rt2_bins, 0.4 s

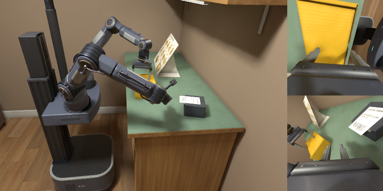R 561 -276 119, 35 81 -47, 63 -58 -52, 27. L 467 13 95, -11 0 -99, -99 1 11, 102. Base. Camera 330 -1160 626, 12 86 -50, 99 -12 2

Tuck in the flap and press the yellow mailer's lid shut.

0 148 108 121 186 190 77 191 128 128 128 128 128 128 17 128 128 128
